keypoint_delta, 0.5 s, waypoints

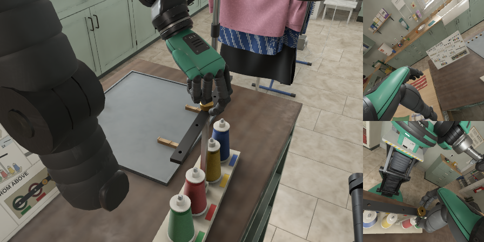R 44 342 492, 2 100 0, 71 -2 -70, 31, tips 16 24 124, 24 70 126, 6 70 126, -10 40 66, -21 40 59. L -79 58 75, 0 100 -1, 94 0 -34, 96, tips 15 12 123, 21 -106 124, 4 -106 125, -13 -107 122, -28 -104 102. Base. Camera 621, -1 62 79, 100 1 0

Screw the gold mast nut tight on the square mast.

R500500500511499492491500511t499507500i500491500m500491500r500500499l500500500 L500500501501499501501500501 B500500500
